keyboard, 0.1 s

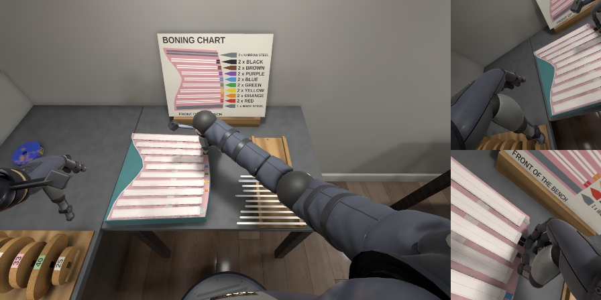R -72 657 486, -1 97 -22, 4 22 97, 1, tips 17 35 106, 18 59 108, 6 43 74, -10 40 66, -21 40 59. L -338 434 210, 0 100 0, 22 0 -98, 96, tips 15 12 123, 21 -106 124, 4 -106 125, -13 -107 122, -28 -104 102. Base. Head -13 53. Camera 1468, 0 80 60, 100 0 0

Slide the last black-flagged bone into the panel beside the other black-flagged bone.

R> d13 r3 s3 i1
